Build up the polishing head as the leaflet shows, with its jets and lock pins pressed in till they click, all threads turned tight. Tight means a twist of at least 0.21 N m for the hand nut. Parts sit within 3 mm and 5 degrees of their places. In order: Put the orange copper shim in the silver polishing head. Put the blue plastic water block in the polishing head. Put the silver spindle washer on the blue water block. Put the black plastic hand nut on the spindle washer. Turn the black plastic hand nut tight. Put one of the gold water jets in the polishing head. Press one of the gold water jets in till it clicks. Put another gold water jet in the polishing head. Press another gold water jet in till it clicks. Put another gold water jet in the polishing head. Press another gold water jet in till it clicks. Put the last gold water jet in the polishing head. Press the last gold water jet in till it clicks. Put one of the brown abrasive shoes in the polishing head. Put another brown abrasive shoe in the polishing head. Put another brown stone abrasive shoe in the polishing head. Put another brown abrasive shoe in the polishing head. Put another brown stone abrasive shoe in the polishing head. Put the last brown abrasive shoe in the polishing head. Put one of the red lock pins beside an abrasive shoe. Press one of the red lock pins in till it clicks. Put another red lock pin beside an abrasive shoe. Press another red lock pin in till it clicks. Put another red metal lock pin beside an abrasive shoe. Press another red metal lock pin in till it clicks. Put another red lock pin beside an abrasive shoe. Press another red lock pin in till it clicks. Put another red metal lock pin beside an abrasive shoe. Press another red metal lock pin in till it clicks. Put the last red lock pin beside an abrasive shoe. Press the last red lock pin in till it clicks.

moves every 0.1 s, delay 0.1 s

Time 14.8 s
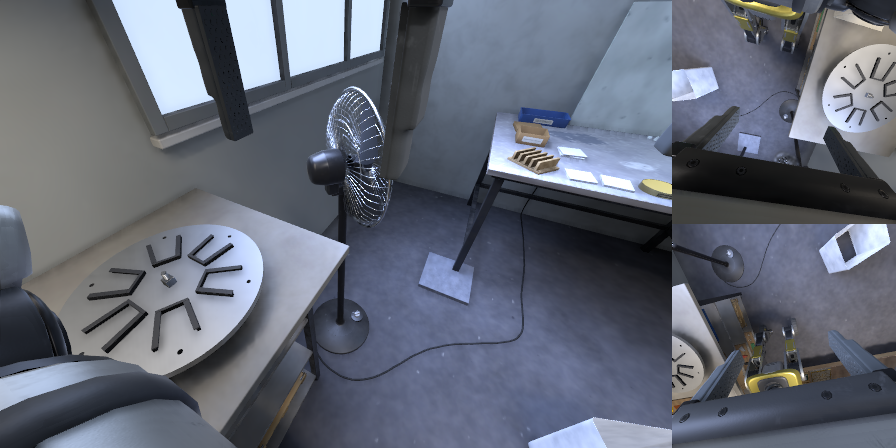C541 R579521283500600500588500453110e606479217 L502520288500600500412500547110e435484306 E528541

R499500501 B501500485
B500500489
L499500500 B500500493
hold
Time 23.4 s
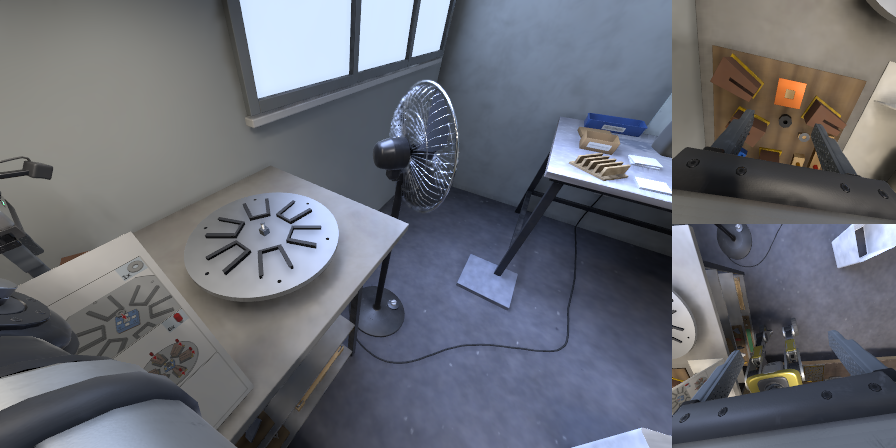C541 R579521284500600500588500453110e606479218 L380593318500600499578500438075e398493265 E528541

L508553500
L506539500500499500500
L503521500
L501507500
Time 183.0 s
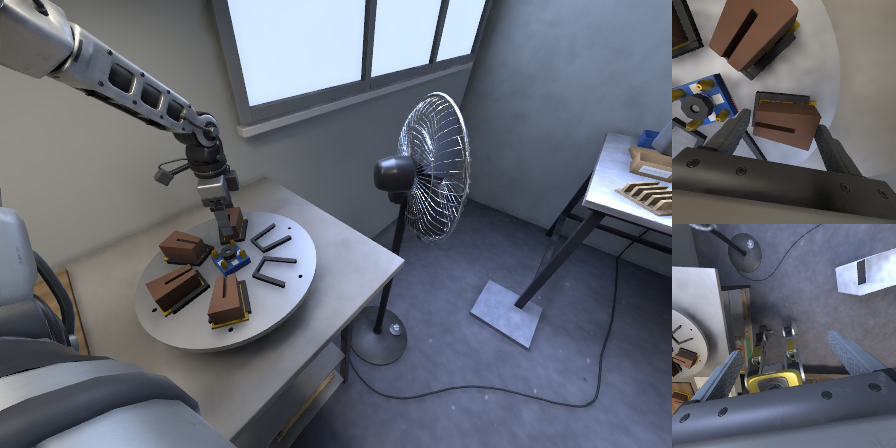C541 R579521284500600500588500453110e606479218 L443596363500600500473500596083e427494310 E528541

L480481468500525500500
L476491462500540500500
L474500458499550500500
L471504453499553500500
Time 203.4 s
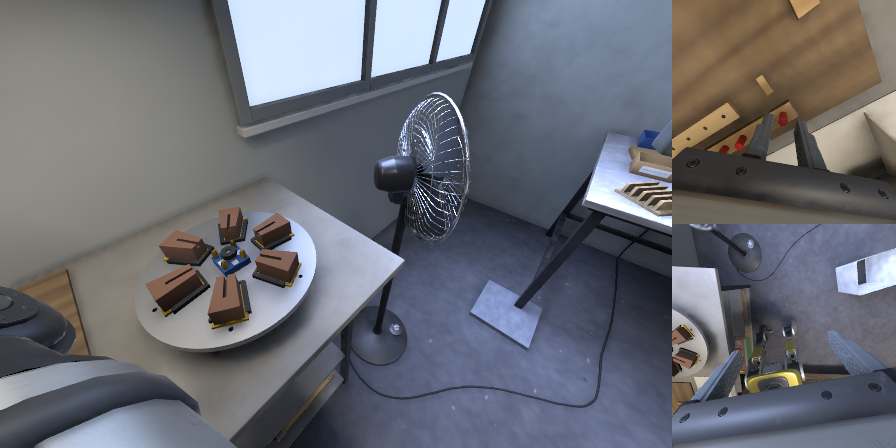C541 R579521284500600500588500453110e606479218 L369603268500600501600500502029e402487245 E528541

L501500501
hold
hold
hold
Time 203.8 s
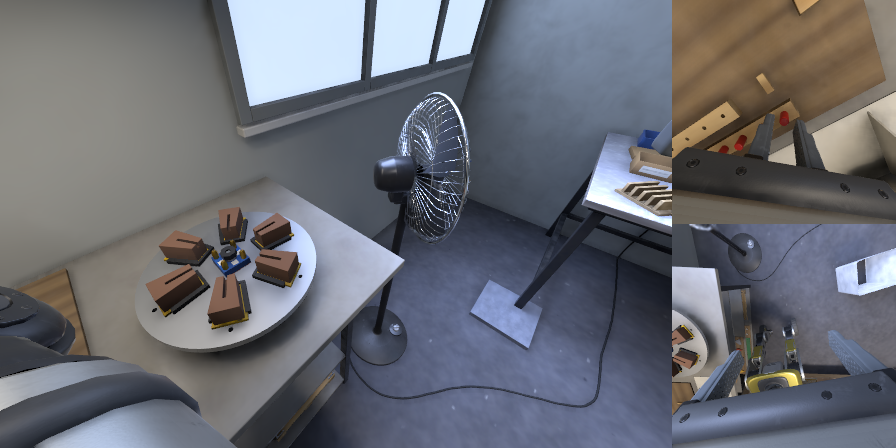C541 R579521284500600500588500453110e606479218 L369603267500600500600500502026e401488245 E528541

hold
L501508500
L501516500
L501518500
L500515500
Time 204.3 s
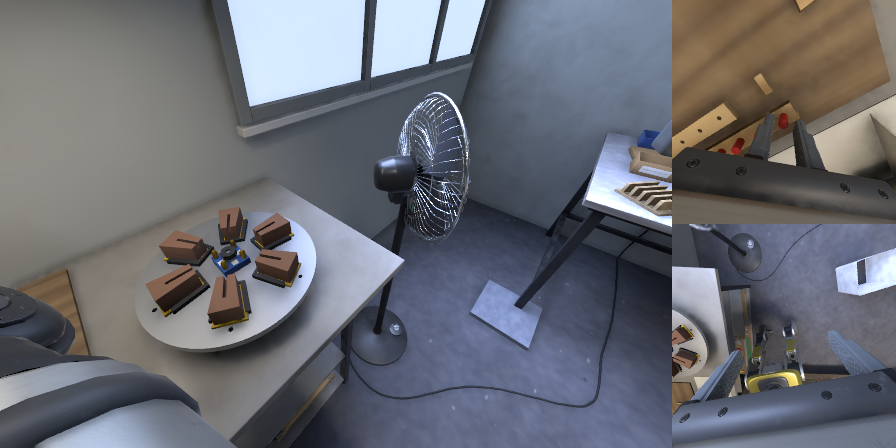C541 R579521284500600500588500453110e606479218 L369608267500600500600500502026e399491247 E528541

L500509500
hold
hold
hold
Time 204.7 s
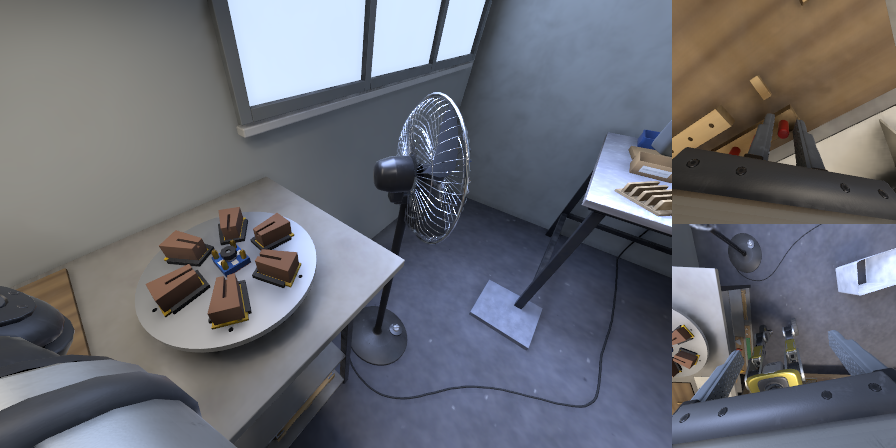C541 R579521284500600500588500453110e606479218 L369611267500600500600500501026e398492248 E528541

L500500500500500500474
hold
hold
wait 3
L500493500
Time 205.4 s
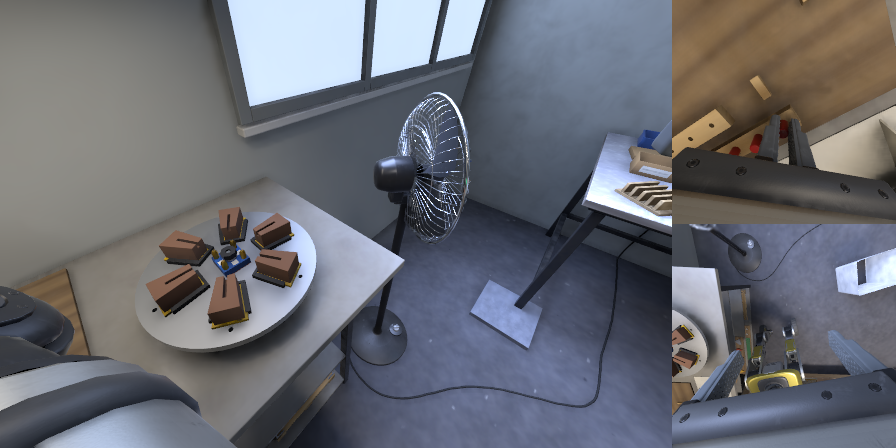C541 R579521284500600500588500453110e606479218 L369611267500600500600500501012e398492248 E528541

L500481500
L508472510500501500500
L522467528500504500500
L534471543500508500500e522473525
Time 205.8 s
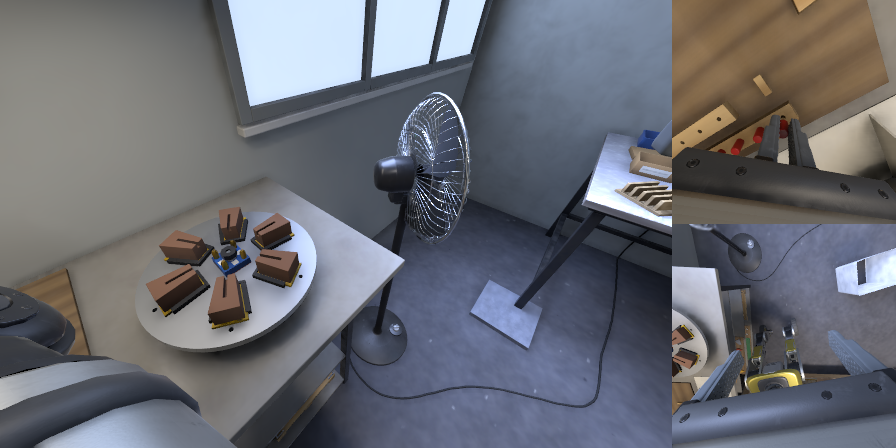C541 R579521284500600500588500453110e606479218 L370604269500600500600500501012e402487247 E528541

L541481552500510499500e520479534
L543488555500511499500
L544490556501511499500
L545491555501511499500
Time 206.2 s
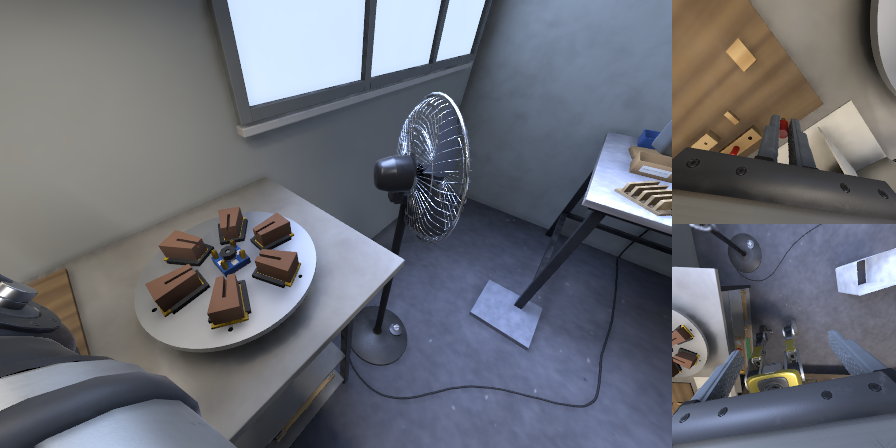C541 R579521284500600500588500453110e606479218 L389593293499600499599500485012e413476265 E528541

L547491554501510500500
L549491553501510500500
L550490552500511499500e503504520
L551490550500511499500e487514513
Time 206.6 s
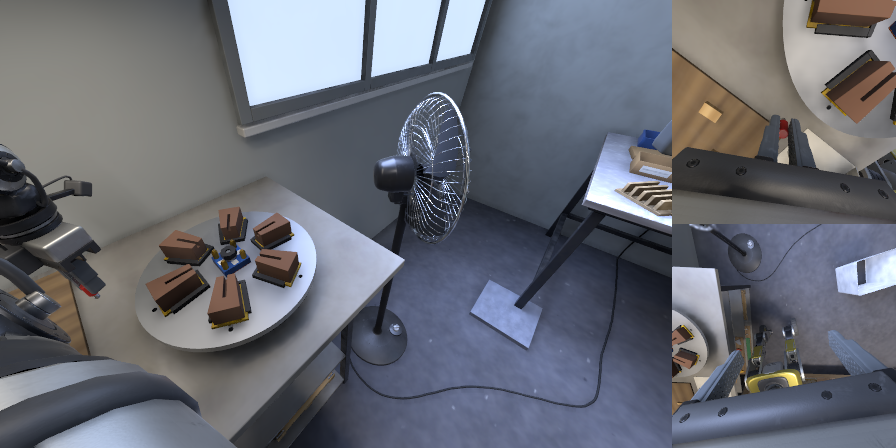C541 R579521284500600500588500453110e606479218 L410589316499600499595501469012e419475278 E528541

L552490548501510499500e480521514
L554490547501510499500e482526522
L555489546501510500500e496521532
L557489543501511500500e514513538
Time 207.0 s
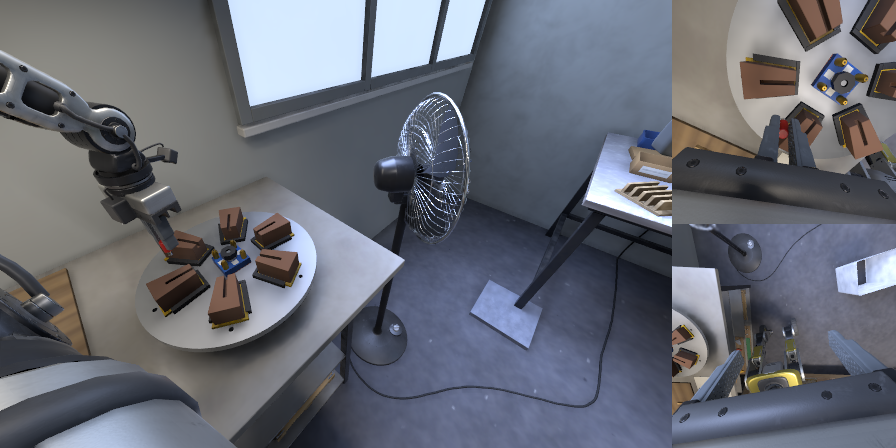C541 R579521284500600500588500453110e606479218 L433585337500600499589500454012e414484288 E528541

L559489541501511499500e526508539
L560490539501511499500e527512539
L561491539501511499500e528517539
L555498536501510499500e529521537
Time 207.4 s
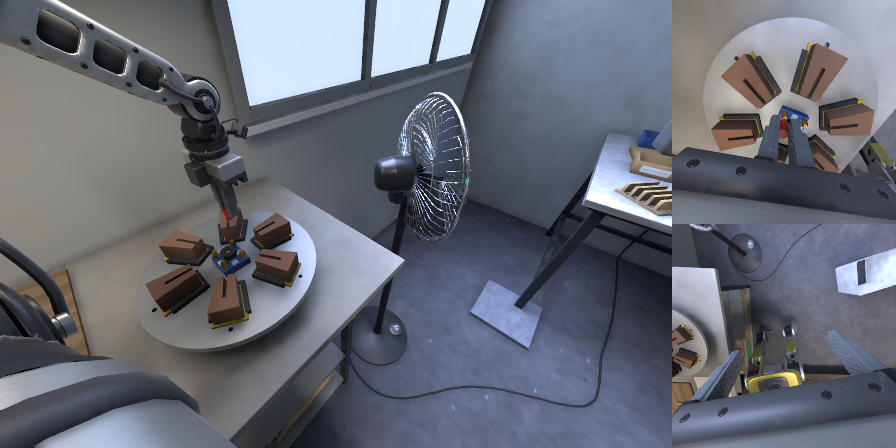C541 R579521284500600500588500453110e606479218 L459581354499600500580501440012e425490306 E528541

L546509530500509499500e527524533
L534520522500507499500e524522526
L521529514501504499500
L511532508
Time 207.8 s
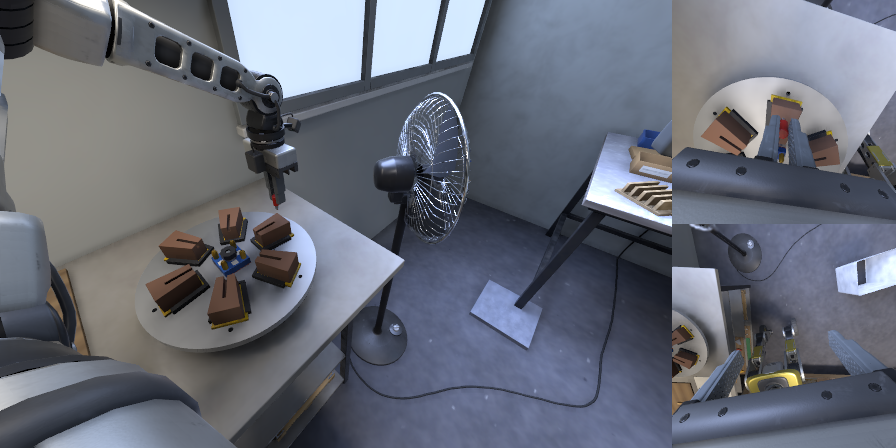C541 R579521284500600500588500453110e606479218 L475584365499600499573500432012e434497316 E528541

L505532503
L501525501
L500513501
hold
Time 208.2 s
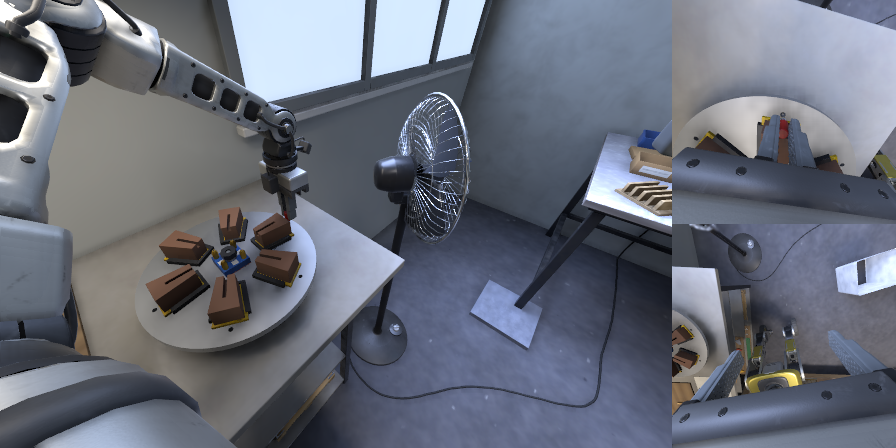C541 R579521284500600500588500453110e606479218 L478598367500600500572500431012e439504321 E528541

hold
hold
L500503499
L500507499
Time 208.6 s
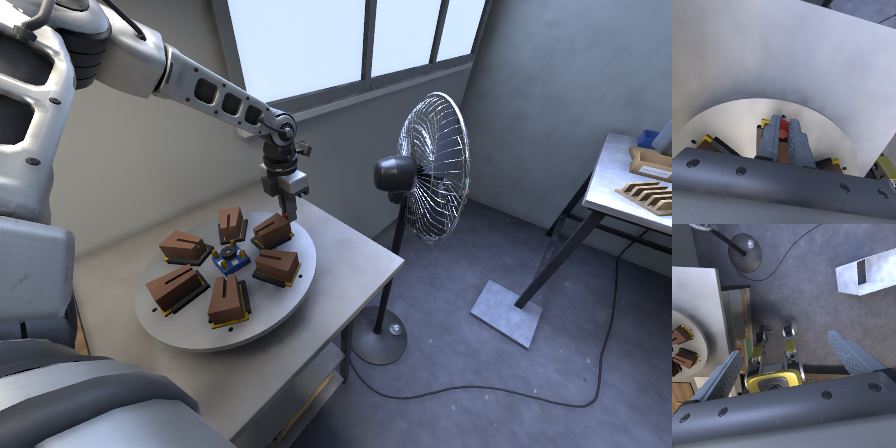C541 R579521284500600500588500453110e606479218 L479598367500600500572500431012e440504321 E528541

L499509499
L500509500
L500506500
hold
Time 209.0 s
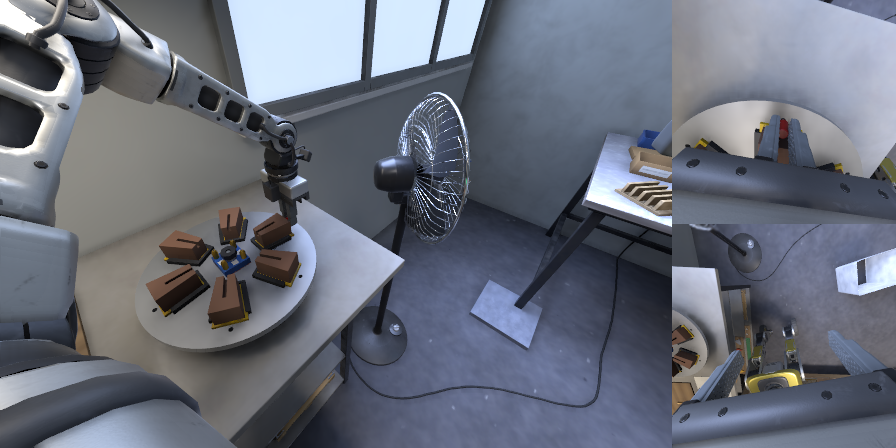C541 R579521284500600500588500453110e606479218 L479601367500600500572500431012e440505322 E528541

hold
L500506500
L500508500
L500505500
L500502500500500500510
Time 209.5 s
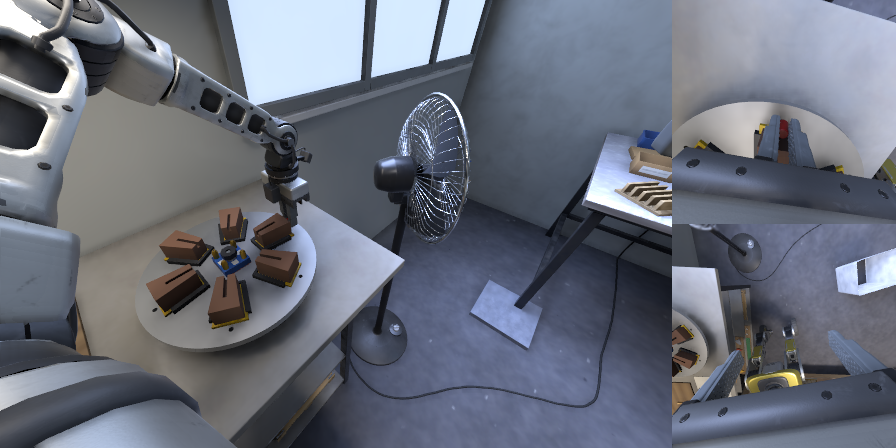C541 R579521284500600500588500453110e606479218 L479602367500600500572500431012e441506322 E528541

L500502500500500500509
hold
hold
L500498500
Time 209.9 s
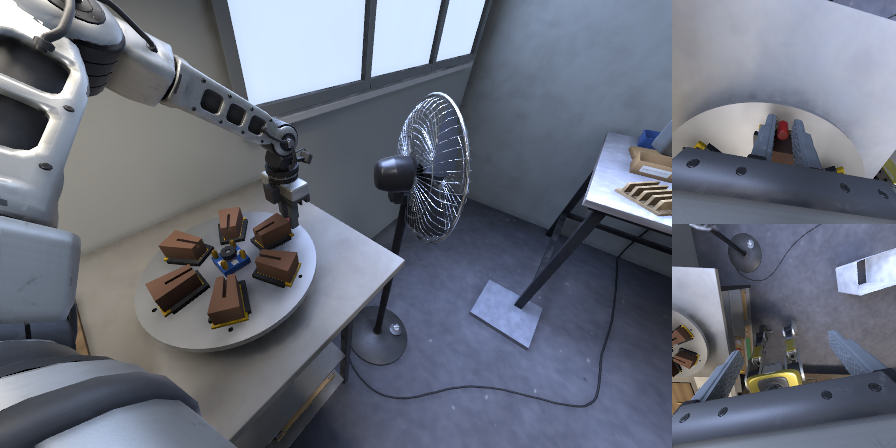C541 R579521284500600500588500453110e606479218 L478603367500600500572501431021e441506322 E528541

L500489500
L500482500
L500486499
L500494499
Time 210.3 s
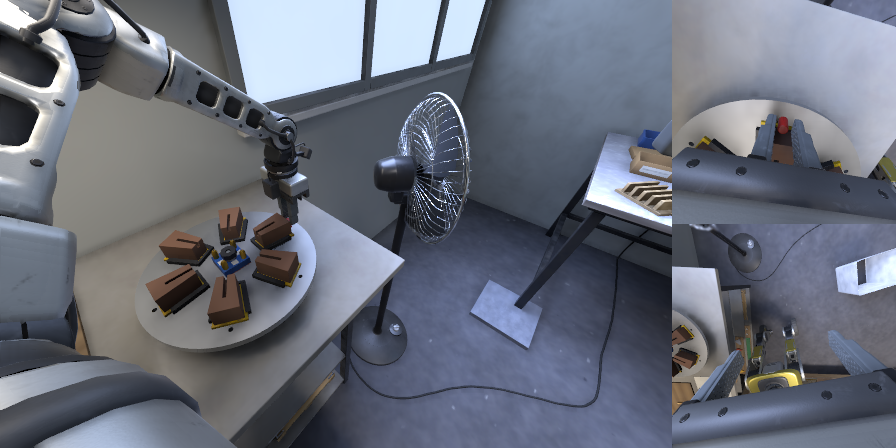C541 R579521284500600500588500453110e606479218 L479599367500600501572501431021e440504321 E528541

hold
hold
L500500500500500500479
hold
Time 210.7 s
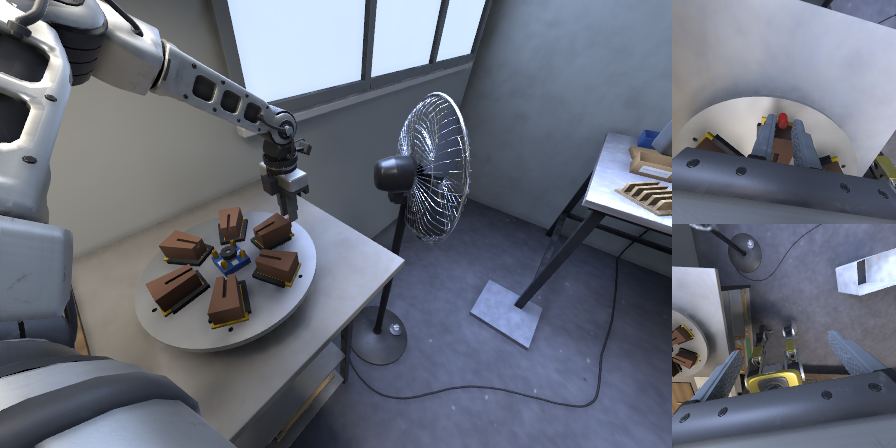C541 R579521284500600500588500453110e606479218 L478597367500600500572501431019e439503320 E528541

hold
hold
L500501500
L500507500
L500513501
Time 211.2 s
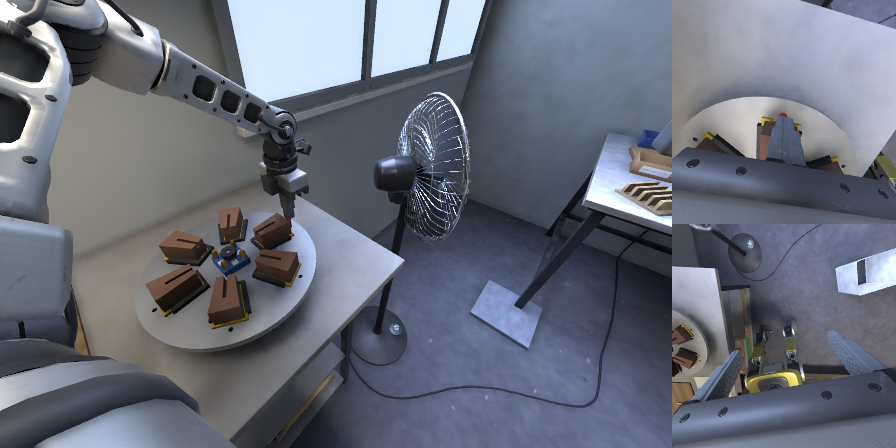C541 R579521284500600500588500453110e606479218 L478597367500600500572500431000e440503320 E528541

L500515500
L498519499
L498517500
L499516500
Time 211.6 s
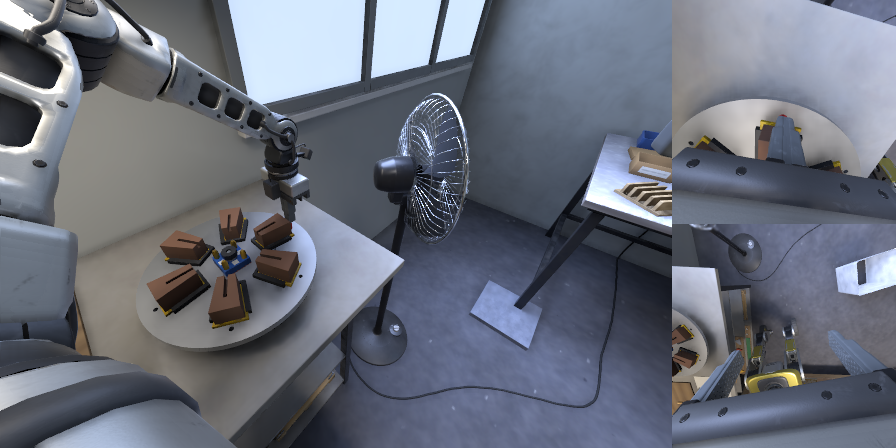C541 R579521284500600500588500453110e606479219 L479600367499600501572501431000e441504322 E528541

hold
hold
L499503500
L497489500
L488465496500499499500
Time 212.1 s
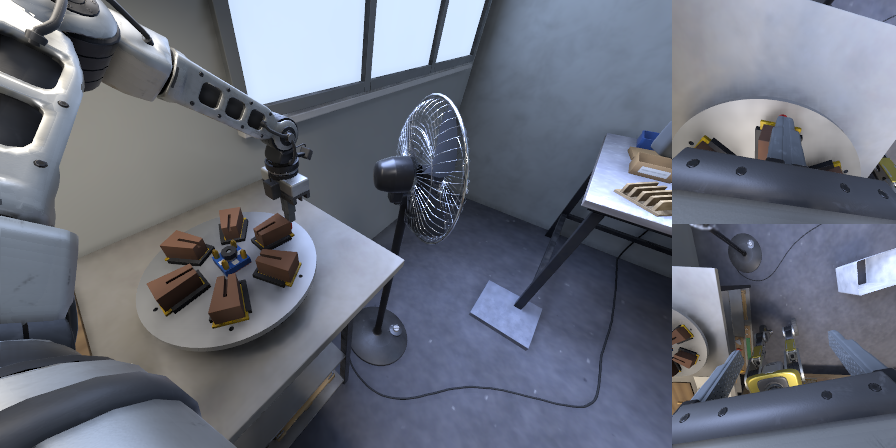C541 R579521284500600500588500453110e606479218 L478599367499600500572501431000e440503320 E528541

L475448490500496499510
L456457484500488500507
L441475480500480500506
L433489478500478500500
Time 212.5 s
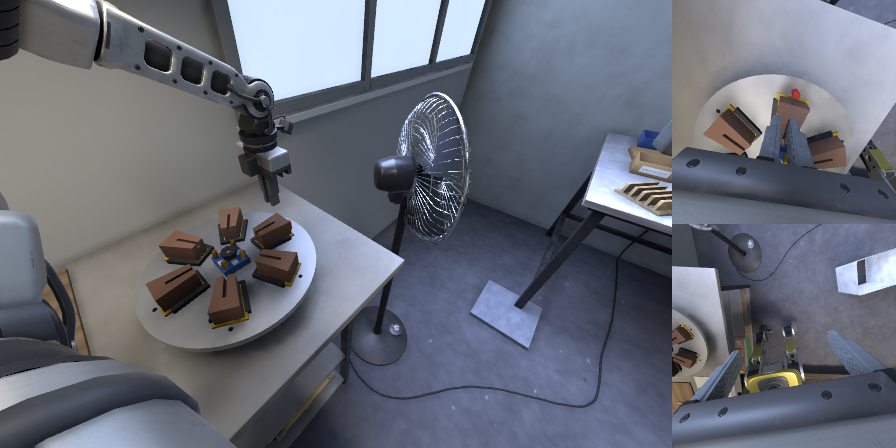C541 R579521284500600500588500453110e606479218 L464582362500600501580500441004e422495307 E528541

L432497476499479500500
L434500474499480501503
L436501474499481501505
L437502470499481501500
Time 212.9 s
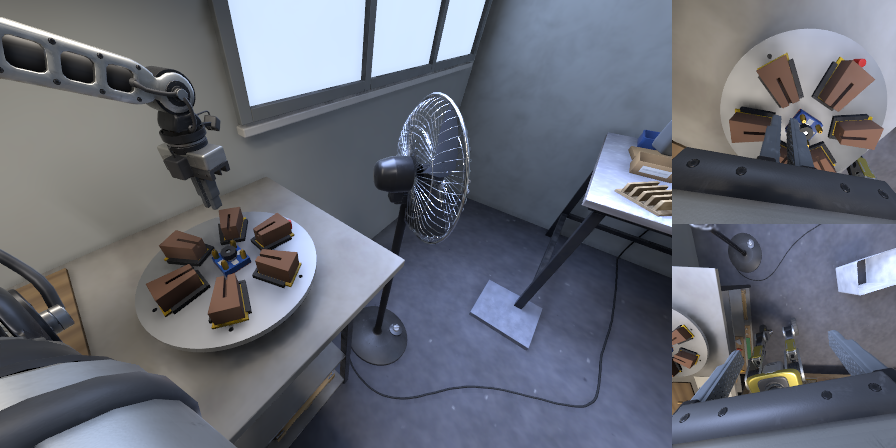C541 R579521284500600500588500453110e606479218 L439580353501600501594500465009e407497294 E528541

L437503465499480501500e490483458
L438504460500479501500
L441505455500479501505
L447507451499480501500
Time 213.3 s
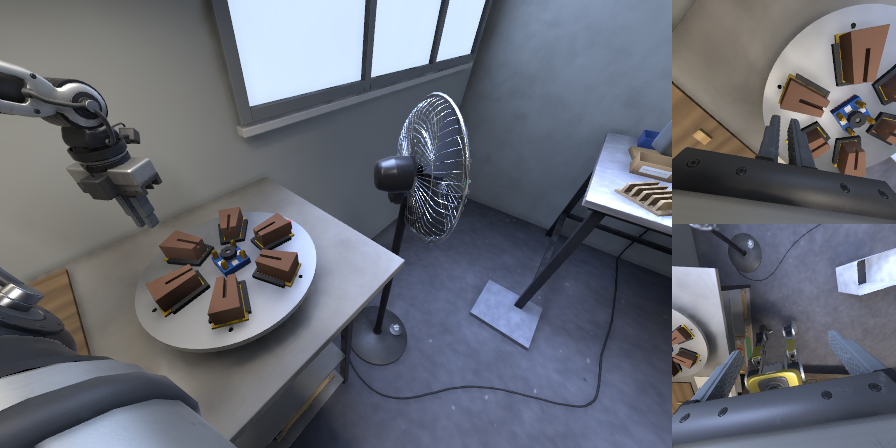C541 R579521284500600500588500453110e606479218 L412581338501600501600499494012e401492275 E528541

L451509448499480501500
L455511444499480501500
L459511442500481501505
L463512440500482500500
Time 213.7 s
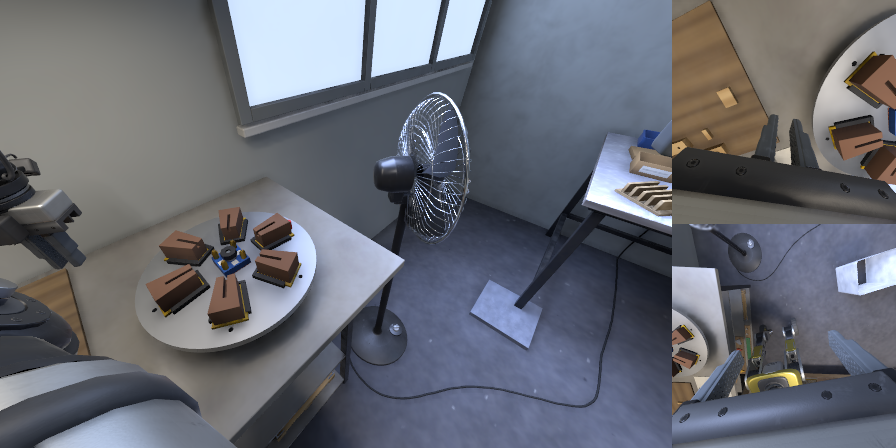C541 R579521284500600500588500453110e606479218 L391585315500600500597500524017e401487258 E528541

L467514439499483500500
L474513446499485500500e512487497
L479510456500487500500e515482517
L479508462499489501505e508490514
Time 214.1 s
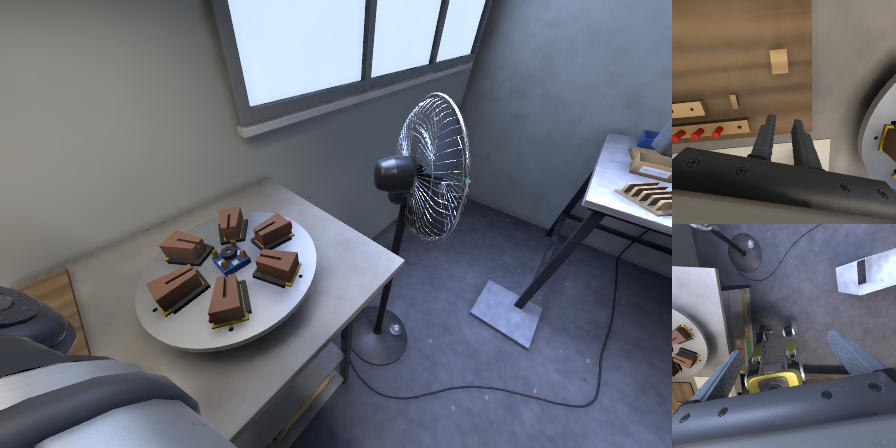C541 R579521284500600500588500453110e606479218 L376591288501600501587499550022e406482251 E528541

L477510456499487501500e499501498
L473515446500483501500e493509484
L475520450500485500500e489515485
L482524463499491500500e486517494
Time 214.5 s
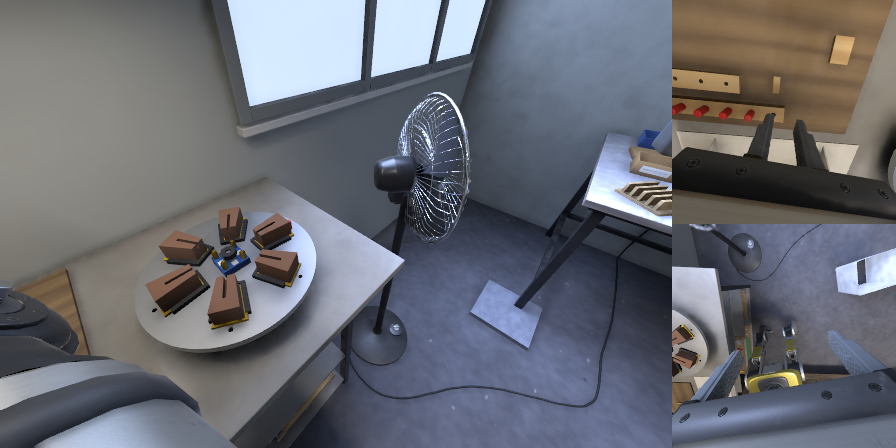C541 R579521284500600500588500453110e606479218 L366596270500600501575500566027e405483248 E528541

L490520479499496500500e489514499
L496510492
hold
hold
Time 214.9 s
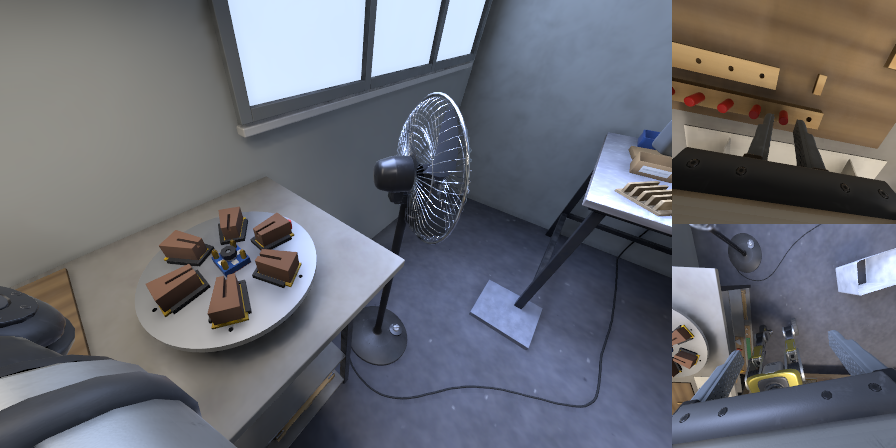C541 R579521284500600500588500453110e606479218 L361603259500600500569500572027e400489245 E528541

hold
hold
L500508501
L500516501
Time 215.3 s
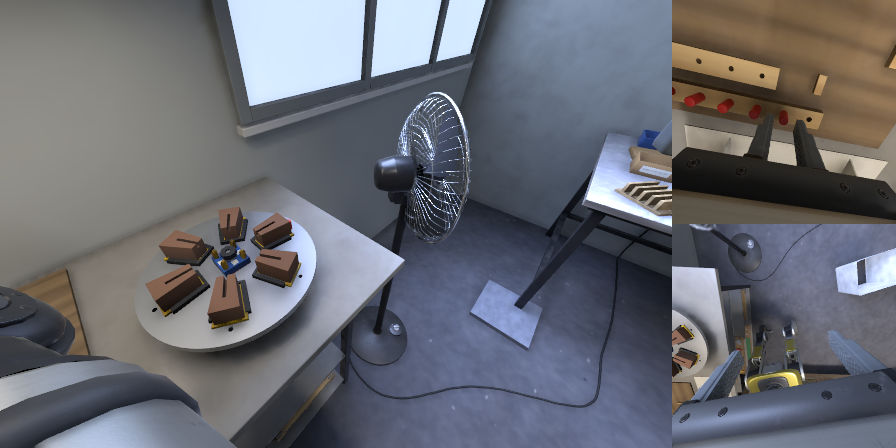C541 R579521284500600500588500453110e606479218 L361603259500600500570500572027e400489246 E528541

L499518500
L499515500
L500509500
hold
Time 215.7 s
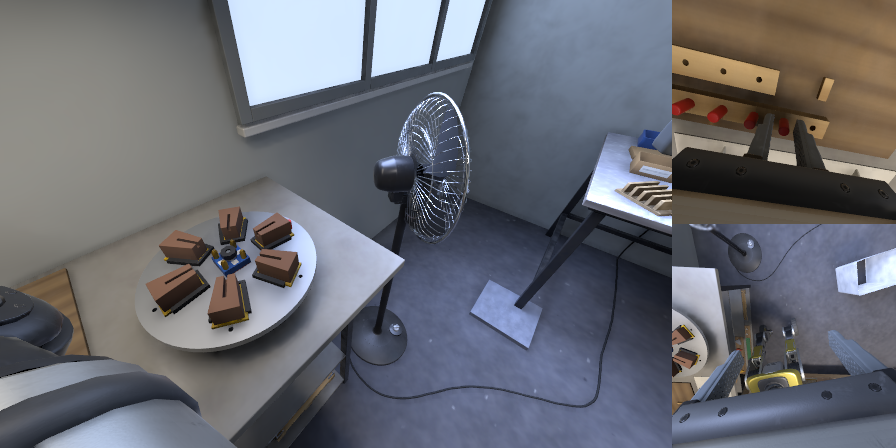C541 R579520284500600500588500453110e606479218 L361610259500600500570500572027e397494247 E528541

hold
hold
L500500500500500500473
hold
hold
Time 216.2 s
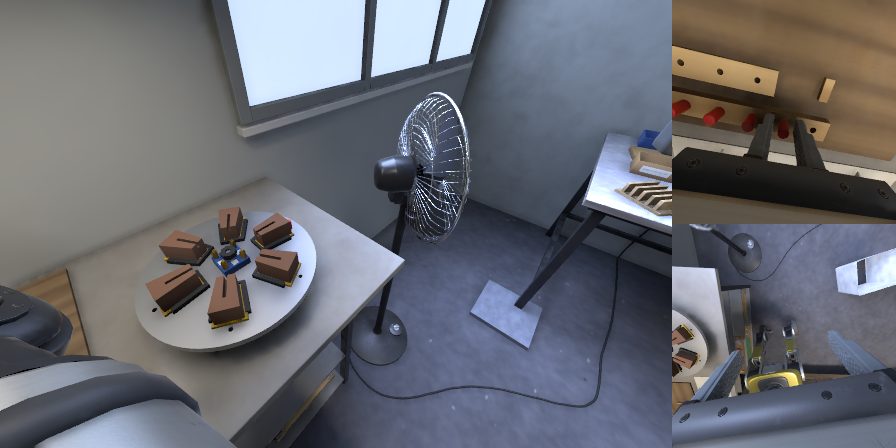C541 R579521284500600500588500453110e606479218 L361611259500600500570500572013e397494247 E528541

hold
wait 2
L500494500
L500482500
L506472509
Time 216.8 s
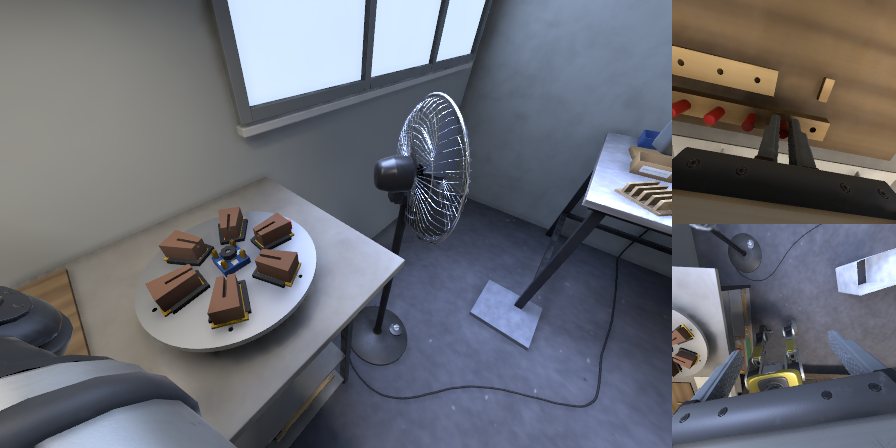C541 R579520284500600500588500453110e606479218 L361609259500600500570500572012e398492246 E528541

L518468526500502500500
L528471541500505500500
L534480550500507500500
L537487555500508500500
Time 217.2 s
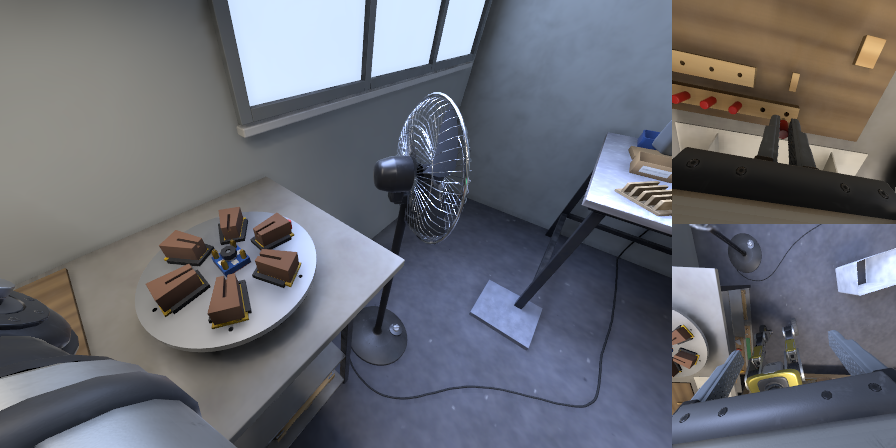C541 R579521284500600500588500453110e606479218 L370596272499600500573501568012e407480256 E528541

L537490556501508499500
L538491556501507499500
L538491556501507500500
L537490557500507500500
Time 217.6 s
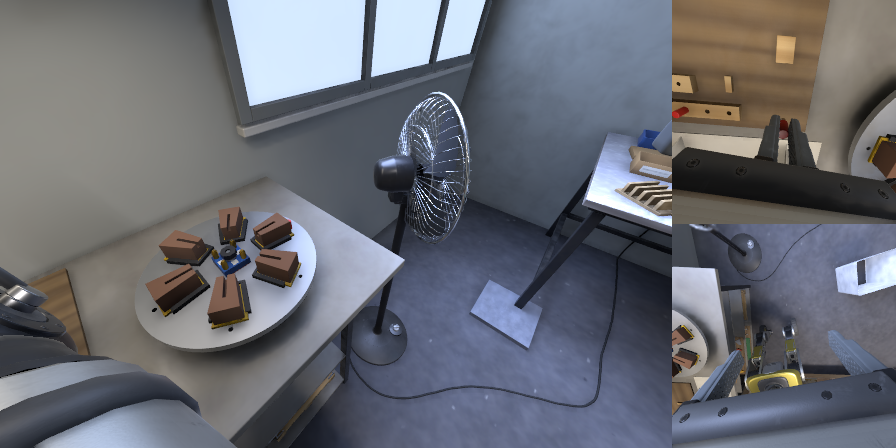C541 R579521284500600500588500453110e606479218 L386592296500600500580501559012e415476271 E528541

L537490557501507499500
L537490557501507499500
L537491557501507499500e509503523
L538491557501507500500e498509517
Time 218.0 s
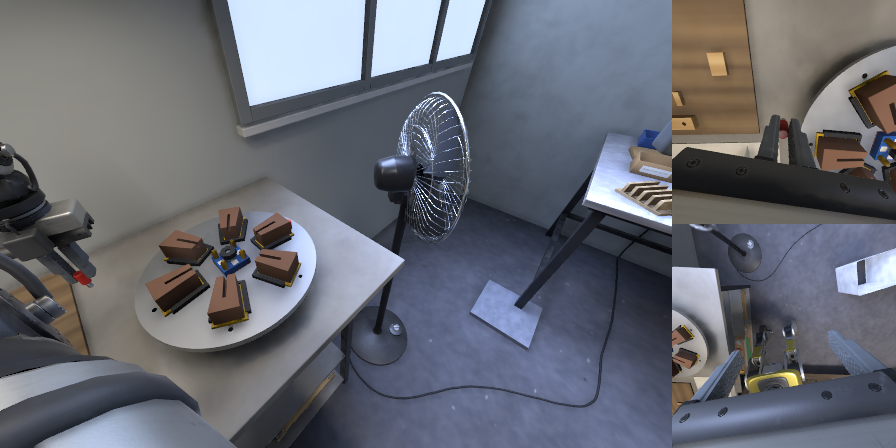C541 R579521284500600500588500453110e606479218 L400588318500600499586501551012e421475281 E528541

L537490557501507500500e490515515
L537490557501507499500e487521518
L537490557501507499500e487526523
L537490556501507500500e498524531
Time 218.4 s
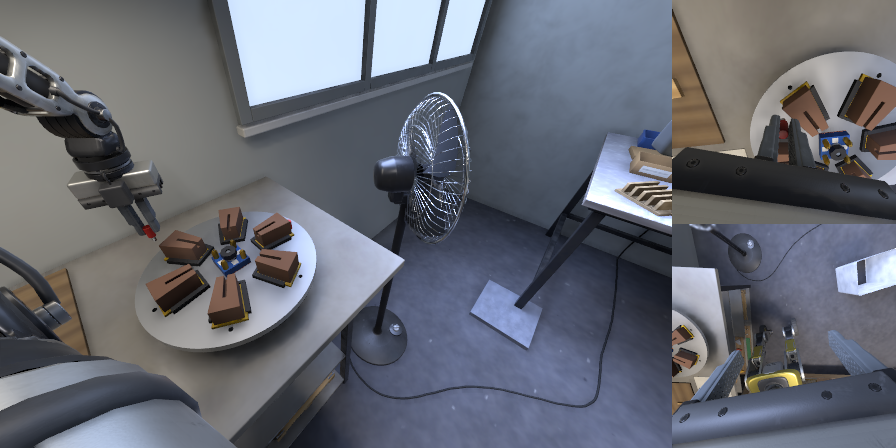C541 R579521284500600500588500453110e606479218 L417584343500600500591500542012e419481289 E528541

L537491556501507500500
L535498551500507500500
L530510542500506499500
L521520531501505499500
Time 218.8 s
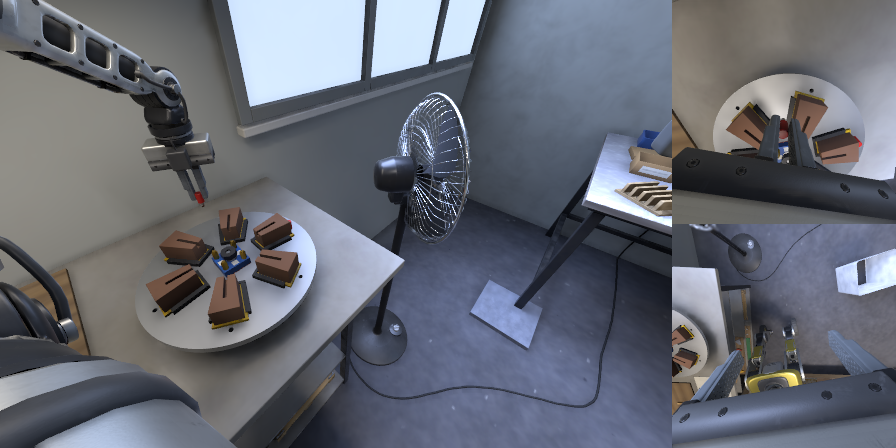C541 R579521284500600500588500453110e606479218 L434582369499600499595501531012e425494308 E528541

L513527519
L507530510
L503531505
L501524502
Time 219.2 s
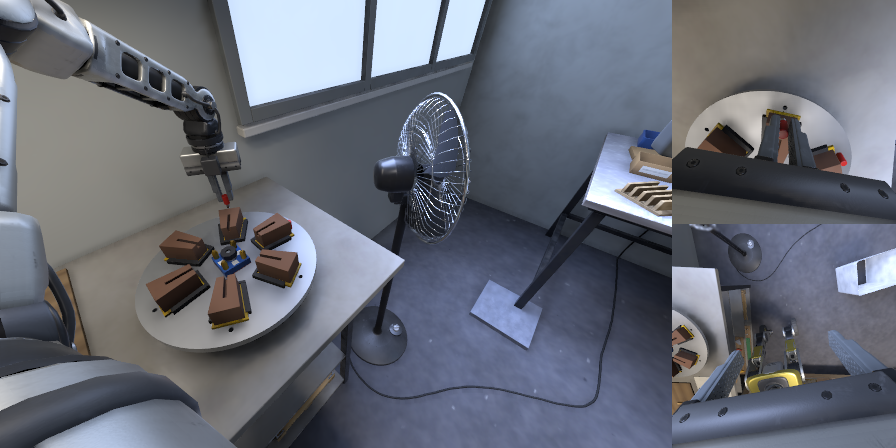C541 R579521284500600500588500453110e606479218 L439592376500600499596500528012e429500315 E528541

L501512500
hold
L500500500
hold
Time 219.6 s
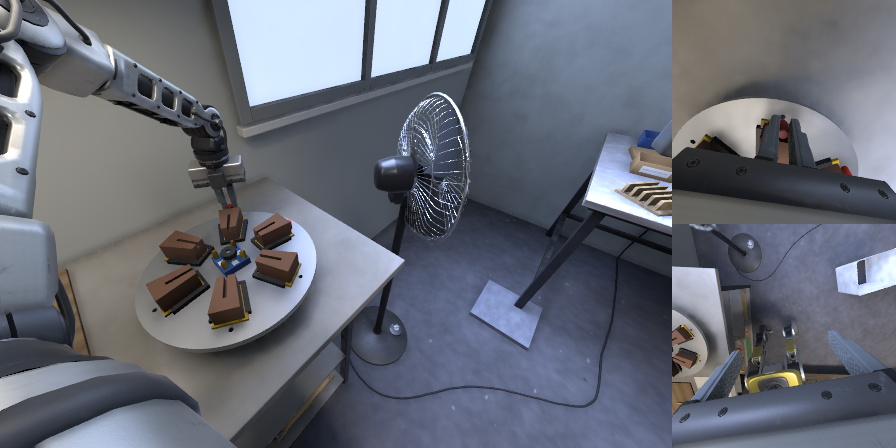C541 R579521284500600500588500453110e606479218 L439598376500600500596500528012e430504317 E528541

hold
hold
L500503499
L500506499
